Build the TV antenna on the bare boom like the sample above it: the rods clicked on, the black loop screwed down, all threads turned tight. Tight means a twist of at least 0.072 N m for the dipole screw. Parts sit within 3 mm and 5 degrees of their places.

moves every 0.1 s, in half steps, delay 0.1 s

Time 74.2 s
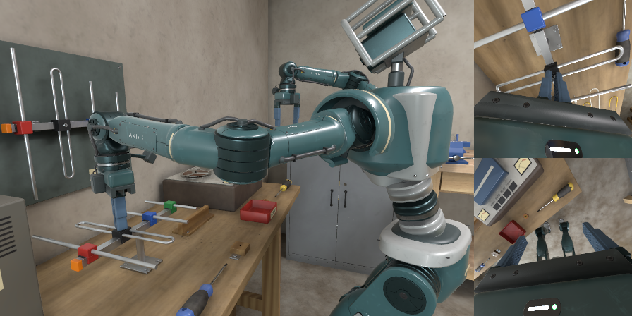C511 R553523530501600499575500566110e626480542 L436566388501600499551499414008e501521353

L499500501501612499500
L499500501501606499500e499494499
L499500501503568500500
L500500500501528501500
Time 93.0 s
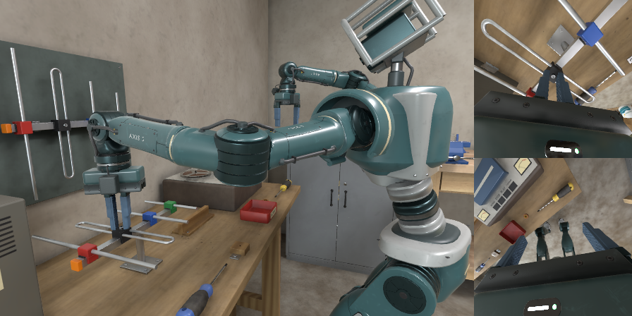C511 R553523530501600499575500566110e626480542 L436566388501600499599499517015e501522353

L500500500497388500500e500494500
L500500500499388501500
L500500500499386501500
L500500500499386501500
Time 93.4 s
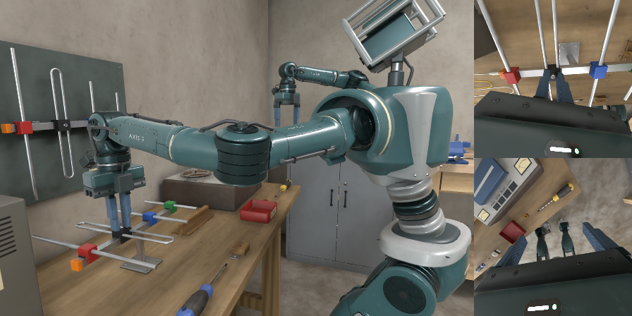C511 R553523530501600499575500566110e626480542 L436566388501600499557500582015e501522353

L500500500497388500500
L500500500499388501500e499492499
L500500500499388501500
L500500500499388501500
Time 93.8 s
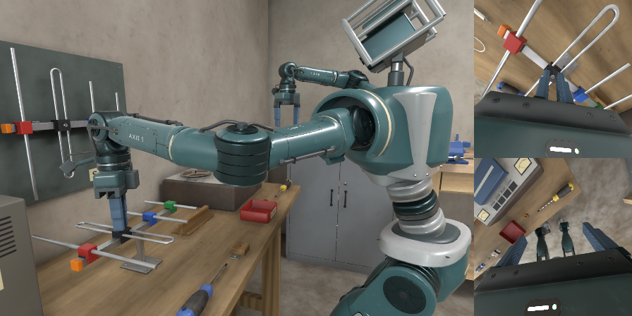C511 R553523530501600499575500566110e626480542 L436566388501600499480501598015e501522353

L499498501499386501500
L500500500499386501500
L500500500499388501500
L500500500499388501500
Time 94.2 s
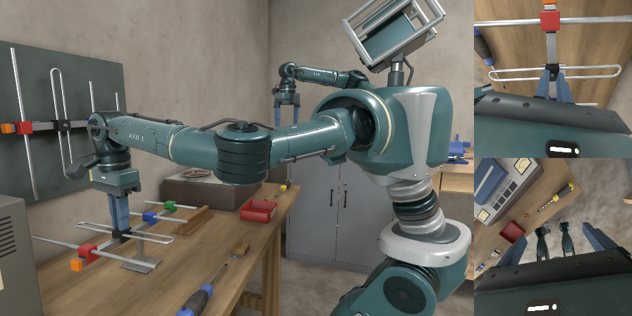C511 R553523530501600499575500566110e626480542 L436566388501600499415501553015e501522353

L500500500497402500485
L500500500500476500500
L499500501500558500500
L499500501501604499500
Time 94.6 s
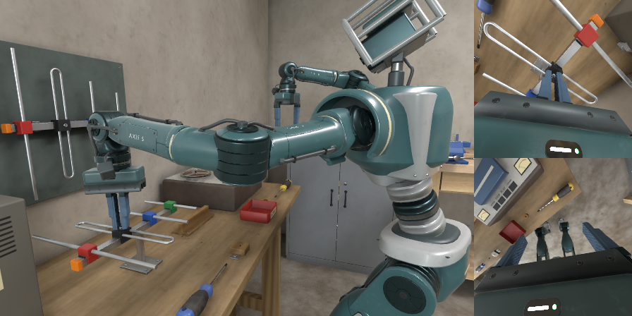C511 R553523530501600499575500566110e626480542 L436566388501600499400501500008e501522353

L499500501503614500500
L499500501503614500500
L499500501503614500500
L499500501501616499500
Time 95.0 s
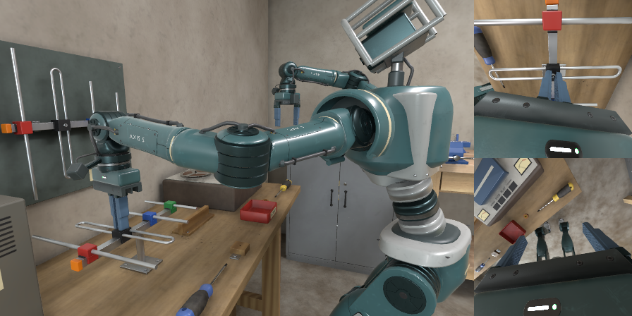C511 R553523530501600499575500566110e626480542 L436566388501600499426501568008e501523353

L499500501501616499500e499488499
L499500501503616497500
L499500501503616497500
L499500501504614499500
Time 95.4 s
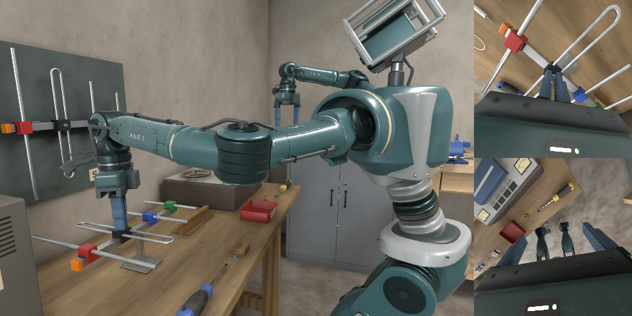C511 R553523530501600499575500566110e626480542 L436566388501600499498501600008e501521353

L499500501503614500500
L499500501503614500500
L499500501501614499500
L499500501503614497500
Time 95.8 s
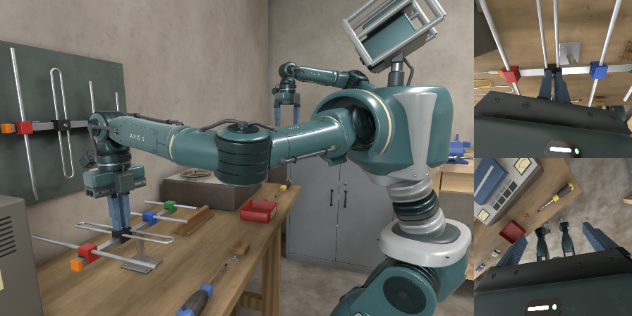C511 R553523530501600499575500566110e626480542 L436566388501600499571500571008e501522353

L499500501503614497500
L499500501504614499500
L499500501503614500500
L499500501503614500500
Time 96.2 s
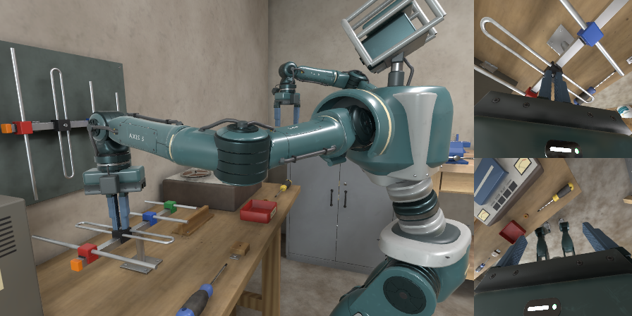C511 R553523530501600499575500566110e626480542 L436566388501600499600499498008e501522353

L499500501501614499500
L499500501501614499500
L499500501501614499500
L499500501504614499500e500492497
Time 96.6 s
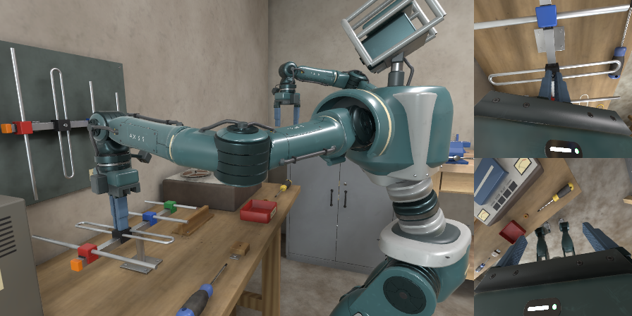C511 R553523530501600499575500566110e626480542 L436566388501600499568498427008e501522353

L499500501504612499500
L499500501501612499500
L499500501501604499500
L499500501501568499500
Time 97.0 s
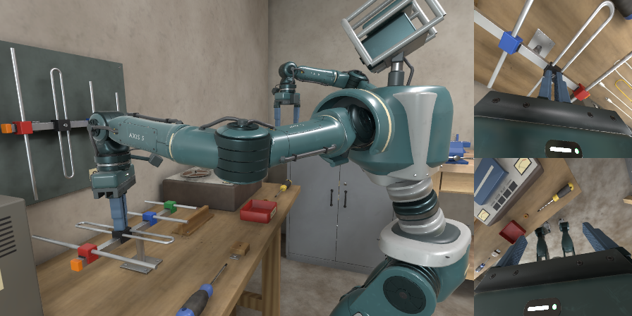C511 R553523530501600499575500566110e626480542 L436566388501600499494499400008e501521353

L499500501503528500500
hold
hold
L499500501499454501510
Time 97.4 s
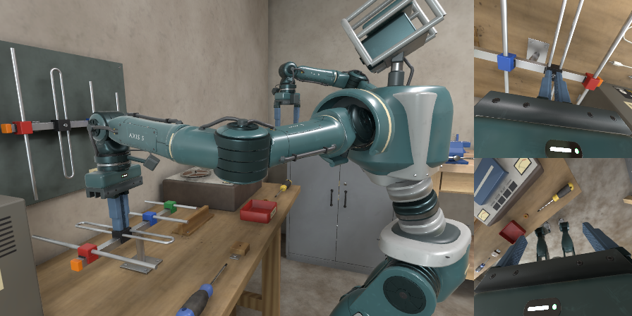C511 R553523530501600499575500566110e626480542 L436566388501600499464500407008e501521353

L499500501499410501507
L500500500499388501500
L501500499499388501500
L501502499499388501500
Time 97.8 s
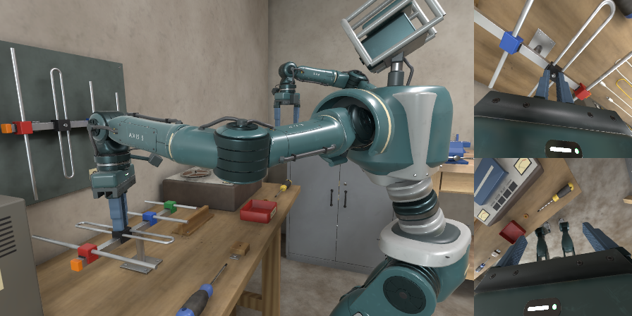C511 R553523530501600499575500566110e626480542 L436566388501600499514499401015e501521353

L500502500499388501500
L500500500499386501500
L500500500499386501500
L500500500497388500500
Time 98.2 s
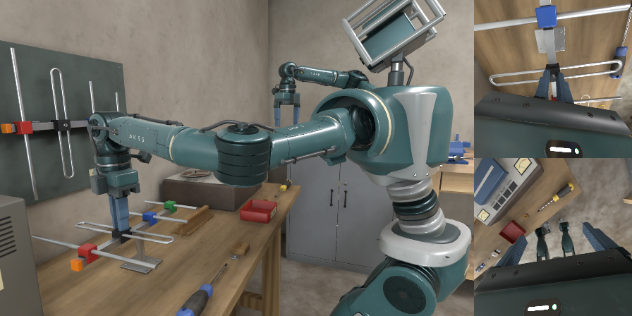C511 R553523530501600499575500566110e626480542 L436566388501600500581499441015e501522353

L500500500497388500500
L500500500499388501500
L500500500499388501500e500494497
L500500500499388501500
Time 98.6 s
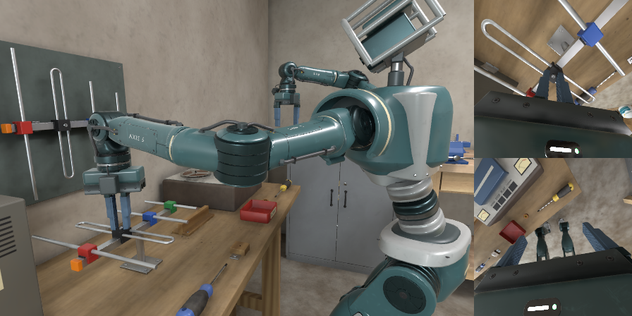C511 R553523530501600499575500566110e626480542 L436566388501600499599499517015e501522353

L500500500497386500500
L500500500499386501500
L500500500497388503500
L500500500499388501500
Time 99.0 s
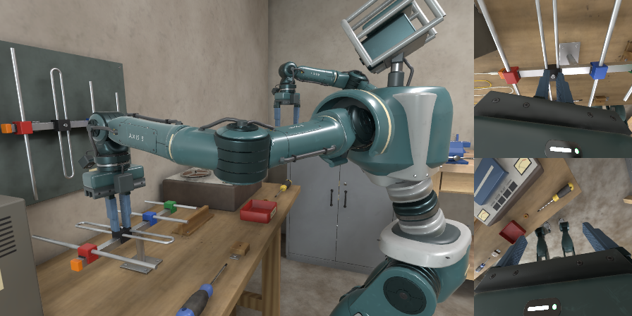C511 R553523530501600499575500566110e626480542 L436566388501600499556500583015e501521353

L500500500499388501500
L500500500499386501500
L500500500499388501500
L500500500499388501500
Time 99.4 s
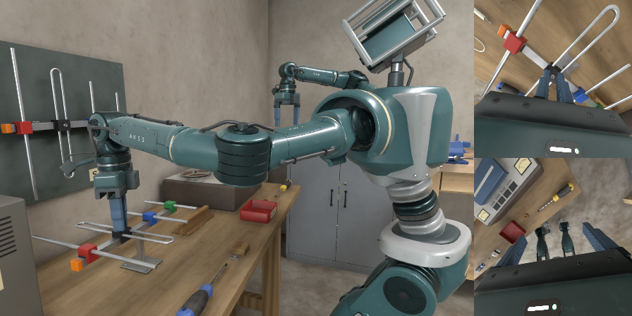C511 R553523530501600499575500566110e626480542 L436566388501600499479501598015e501522353

L500500500499388501500
L500500500499386501500
L500500500499388501500
L500500500499388501500e499490499
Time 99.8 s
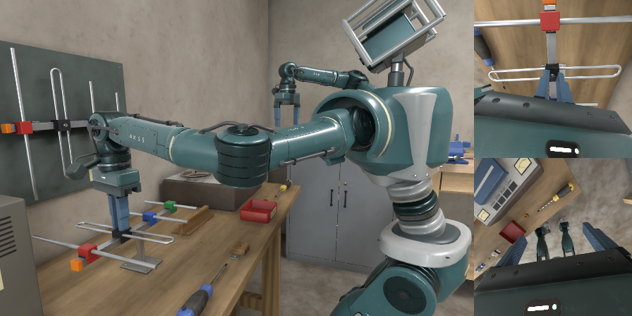C511 R553523530501600499575500566110e626480542 L436566388501600499415501553015e501523353

L500500500499402501485
L500500500500474500500
L499500501501556499500
L499500501501602499500
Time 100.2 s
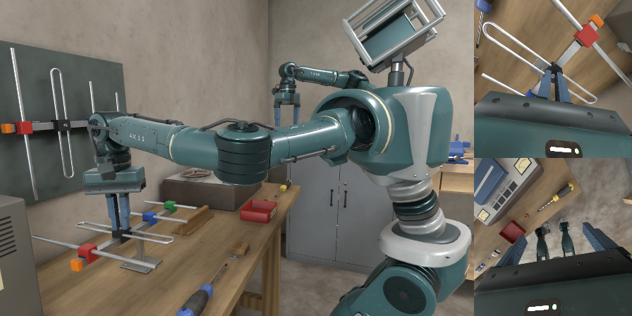C511 R553523530501600499575500566110e626480542 L436566388501600499400501499009e501522353

L499500501501610499500
L499500501503612500500
L499500501503612500500
L499500501501612499500
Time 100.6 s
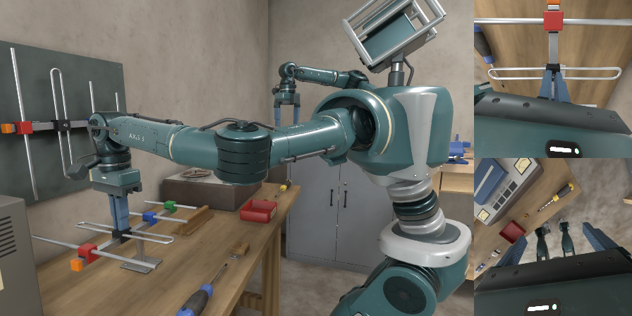C511 R553523530501600499575500566110e626480542 L436566388501600499425501566007e501522353

L499500501501612499500
L499500501503612497500
L499500501503612497500
L499500501501612499500
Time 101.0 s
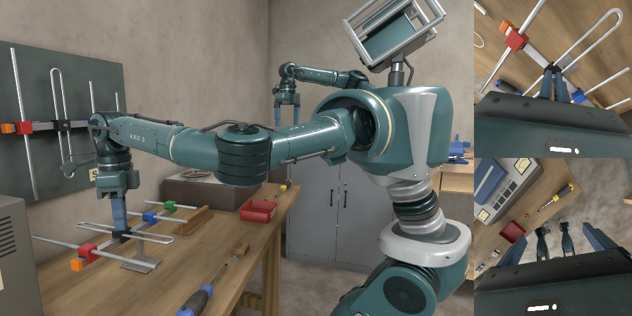C511 R553523530501600499575500566110e626480542 L436566388501600499494501600007e501522353

L499500501503612500500
L499500501503614500500
L499500501504612499500
L499500501503612497500
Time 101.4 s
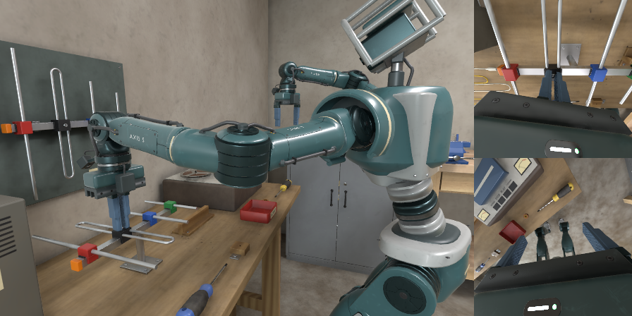C511 R553523530501600499575500566110e626480542 L436566388501600499567500575007e501523353

L499500501501612499500e499488499
L499500501503612500500
L499500501503612500500
L499500501501612499500
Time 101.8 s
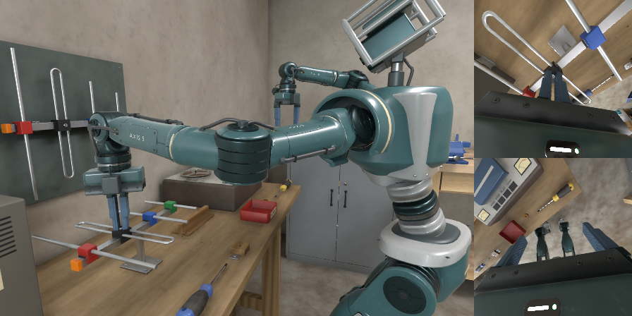C511 R553523530501600499575500566110e626480542 L436566388501600499600499506007e501521353

L499500501501612499500
L499500501501612499500
L497500500501604499500
L497500500501568499500
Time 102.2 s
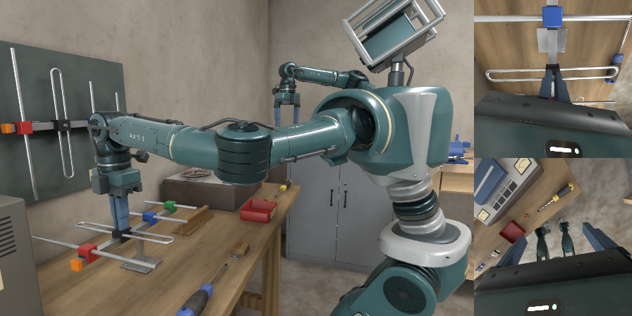C511 R553523530501600499575500566110e626480542 L436566388501600499574498433007e501521353

hold
hold
hold
L499500501500500503518
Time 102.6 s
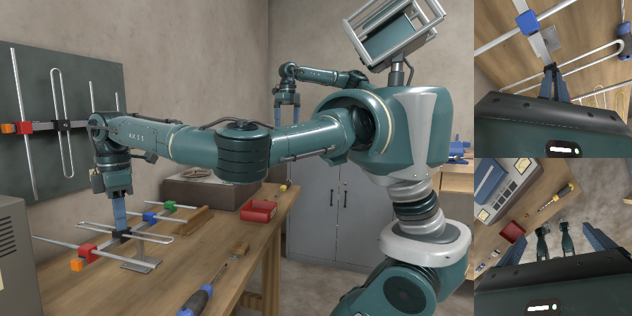C511 R553523530501600499575500566110e626480542 L436566388502600499551498414007e501521353

hold
hold
hold
hold
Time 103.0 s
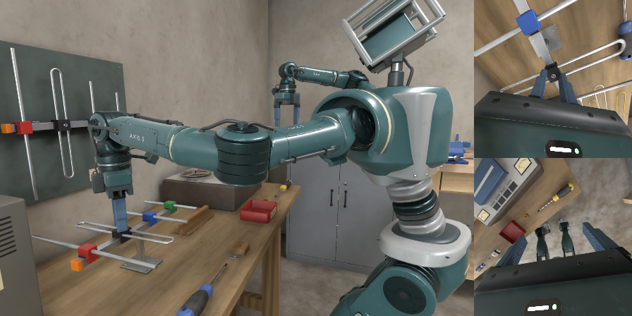C511 R553523530501600499575500566110e626480542 L436566388500600499551499414025e501522353

hold
L500494500501500499525
L500478500
L503456500500500500534
L510434496
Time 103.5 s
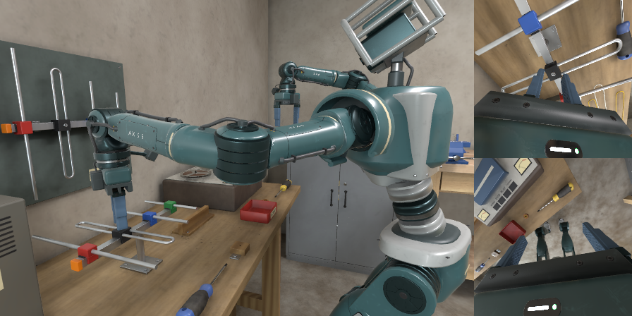C511 R553523530501600499575500566110e626480542 L436563388501600500551499414039e501521353

L519428494
L529440490
L533452486e511510488
L531466486e512498484
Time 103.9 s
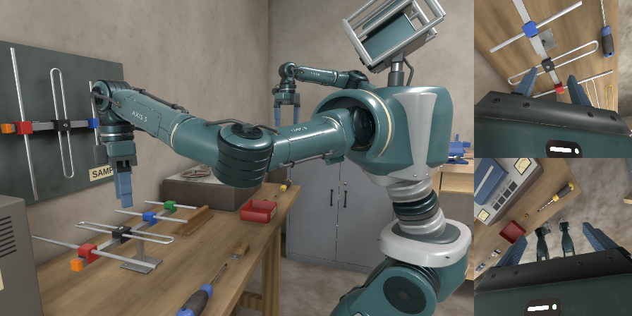C511 R553523530501600499575500566110e626480542 L441550386500600499551499414060e501522353

L525476489e512490484
L517484493e509488486
L507490496e503486492
Le501494499
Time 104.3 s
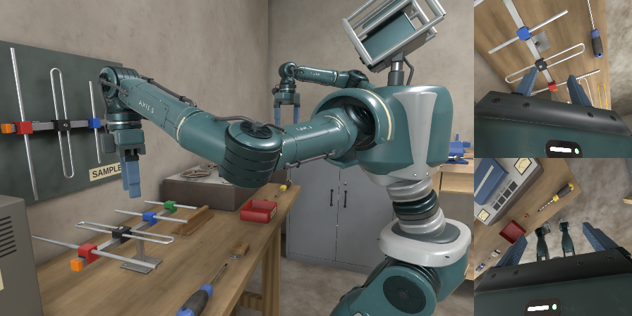C511 R553523530501600499575500566110e626480542 L445545384500600499551499414060e504521350

hold
hold
hold
hold
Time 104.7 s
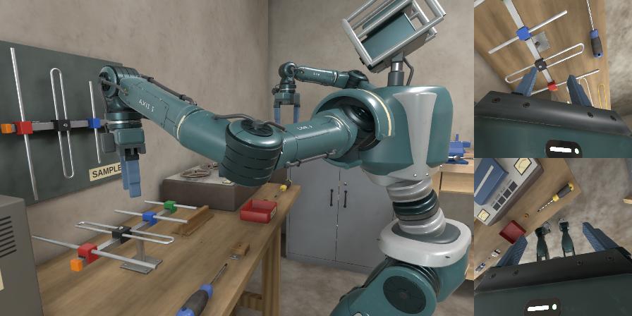C511 R553523530501600499575500566110e626480542 L445545384500600499551499414060e504520349

hold
hold
hold
hold
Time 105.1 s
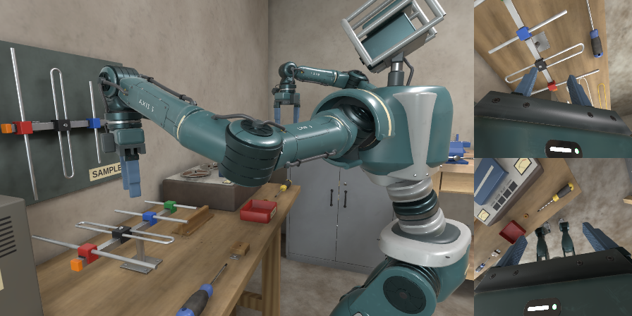C511 R553523530501600499575500566110e626480542 L445545384501600499551499414060e504520350

hold
hold
hold
hold
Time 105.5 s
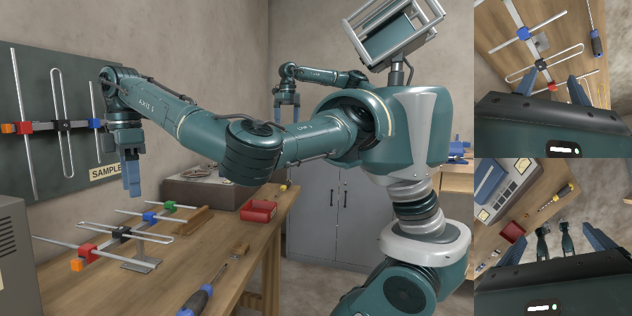C511 R553523530501600499575500566110e626480542 L445545384501600499551499414060e504520350

done
